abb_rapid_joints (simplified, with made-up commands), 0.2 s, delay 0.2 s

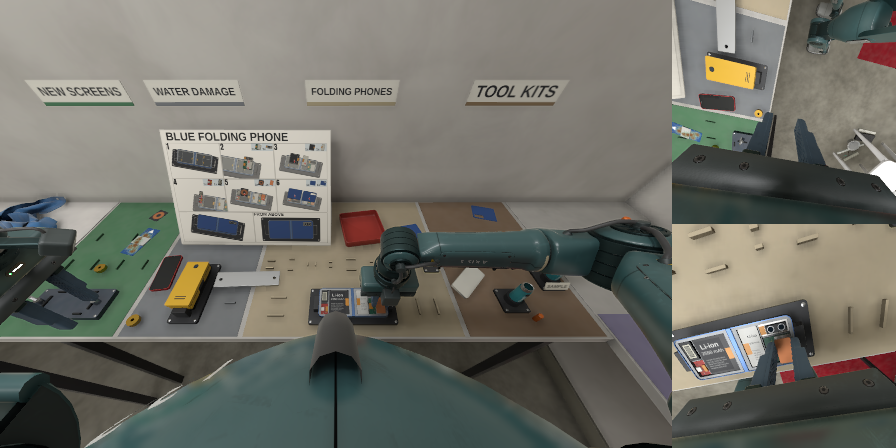R joints 68 37 -96 117 -116 81 83, 349 -107 845, 2 1 -100, 0 -100 -1, 20. L joints 119 106 -106 137 94 -103 -57, 251 388 1031, 0 -1 -100, -100 1 0, 32. Torso joints 428. Base. Head 0 46. Camera 110 0 1357, 69 0 -72, 0 -100 0
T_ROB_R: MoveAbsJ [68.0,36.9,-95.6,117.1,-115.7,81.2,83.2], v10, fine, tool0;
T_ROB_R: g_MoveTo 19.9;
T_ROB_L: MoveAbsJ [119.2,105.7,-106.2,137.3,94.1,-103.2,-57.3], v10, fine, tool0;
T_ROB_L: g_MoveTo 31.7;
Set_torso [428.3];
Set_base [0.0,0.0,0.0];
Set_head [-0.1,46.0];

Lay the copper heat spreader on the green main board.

T_ROB_R: MoveAbsJ [68.0,36.9,-95.6,116.9,-115.6,81.2,83.1], v10, fine, tool0;
T_ROB_R: g_MoveTo 34.9;
Set_base [0.0,0.1,0.0];
Set_head [0.0,45.9];
